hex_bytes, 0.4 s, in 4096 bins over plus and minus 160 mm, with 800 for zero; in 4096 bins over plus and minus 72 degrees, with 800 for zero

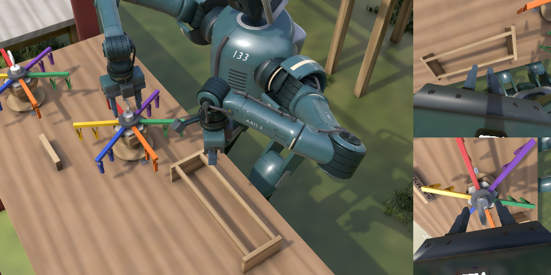R -215 946 981, 0 100 0, 90 -1 44, 58. L 22 920 784, 0 100 0, -6 0 100, 22. Base. Camera 1892, 1 74 68, 100 -1 0

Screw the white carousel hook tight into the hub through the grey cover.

80C8077F98057FC2A178E800800800800800800CD1800800800
